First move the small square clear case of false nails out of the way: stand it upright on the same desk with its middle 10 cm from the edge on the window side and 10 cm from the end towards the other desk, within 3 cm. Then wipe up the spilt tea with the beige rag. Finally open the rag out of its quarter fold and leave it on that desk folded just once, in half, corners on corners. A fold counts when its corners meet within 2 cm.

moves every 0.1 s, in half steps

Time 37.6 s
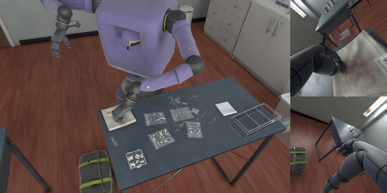C545 R388649490500600500454500411083t517489604i526592607m507592607e353609572 L470704412500600500581499558000t517464607i526459607m507459607e559635439

L503474492498498499500t501490496i500504496m500501498
L497460501497492501500t500497498i500498498m500497499
L489466510497482501500t500509499i500488499m500488499
L482480517496472499500t500504500i500494500m500494500
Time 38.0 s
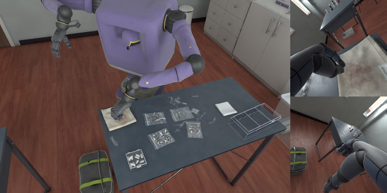C545 R388649490500600500454500411083t517489604i526592607m507592607e353609573 L468698412501600499575500566000t517466605i526453606m507453606e559634439

L477490521494466498500t500511500i500490500m500491500
L477494521494466498500t500506500i500495500e460510495
L478492519494466498500t500507500i500493500m500493500
L478490519494464498500
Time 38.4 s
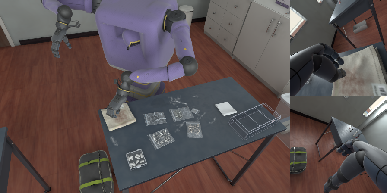C545 R388649490500600500454500411083t517489604i526592607m507592607e353609572 L463697416503600495556503583014t517474606i526445606m507445606e552636438

L479492522494464498500t500504500i500496500m500496500
L477492521493466500500t500504500i500496500m500496500
L478492519493466500500
L478494519496464499500t500504500i500497500m500497500
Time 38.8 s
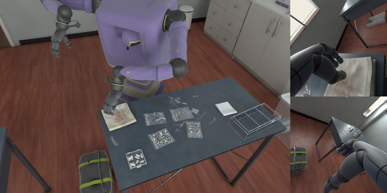C545 R388649490500600500454500411083t517489604i526592607m507592607e353609572 L458696421505599491532507594022t516478606i526441606m507441606e541639439

L478494519496464499500e439508510
L478494519494466498500t500503500i500498500m500498500
L478492519494466498500
L478494519494466498500t500503500i500497500m500497500
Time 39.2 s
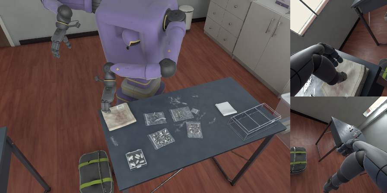C545 R388649490500600500454500411083t517489604i526592607m507592607e353609573 L453695424509599489506510599027t516481606i526438606m507438606e528642441

L478492519494466498500i500498500m500498500
L478492519494464498500t500503500i500497500m500497500
L478492519496464499500
L478494519496466499500t501503500i500497500m500497500
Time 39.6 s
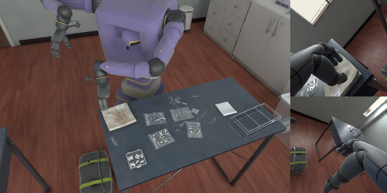C545 R387649490500600500454500411083t517489604i526592607m507592607e353609573 L448693428513598488480514597033t516484606i526435607m507435607e515644447

L479494517494466498500i500498500m500498500e440502530
L478492519494466498500t500503500i500497500m500497500e439494532
L480492520494466498500e437476531
L481492518494466498500t500502500e438462529
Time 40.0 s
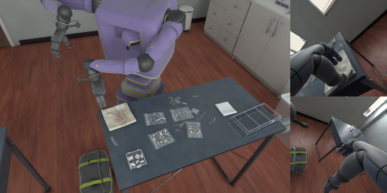C545 R387649490500600500454500411083t517489604i526592607m507592607e353609573 L443693433518598488456519588038t517486606i526433607m507433607e502643453

L484492513494472501500e448466525
L489494510497480501500t500501500e462480521
L497496505498490499500e479490515
hold
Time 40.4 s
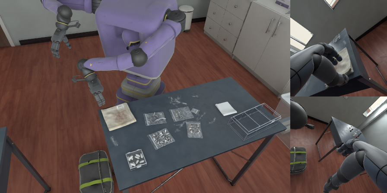C545 R387649490500600500454500411083t517489604i526592607m507592607e353609572 L441692434520597488445521581039t517487606i526432607m507432607e494637458

hold
hold
L506504494
L512510489501500503500
